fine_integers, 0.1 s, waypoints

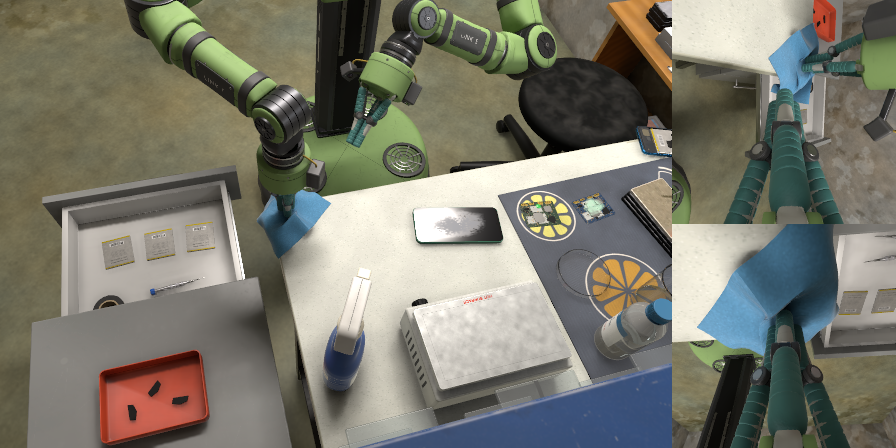R 520 -290 278, 2 0 -100, 48 -88 1, 6. L 453 -152 345, 59 -58 -57, 40 -40 82, 2. Camera 1010 -369 1051, -48 17 -86, 25 97 5
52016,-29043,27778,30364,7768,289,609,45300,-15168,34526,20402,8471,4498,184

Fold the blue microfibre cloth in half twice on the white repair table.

52011,-29035,27780,30369,7761,267,711,45334,-15228,34471,20373,8502,4506,0
